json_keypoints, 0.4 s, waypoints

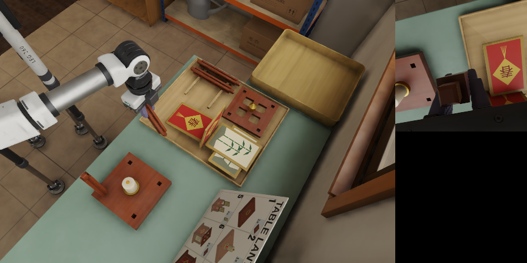R 609 365 175, 3 2 -100, -30 95 1, 22. Base. Camera 1018 202 875, -33 31 -89, 62 78 4
{"arm": {"points": [605.5, 362.7, 295.3, 615.5, 345.0, 175.2, 603.1, 384.8, 175.5]}, "base": [0.0, 0.0, 0.000]}

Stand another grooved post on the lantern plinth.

{"arm": {"points": [604.4, 363.4, 296.4, 611.3, 356.0, 176.4, 605.3, 375.1, 176.5]}, "base": [59.7, -25.0, 0.000]}
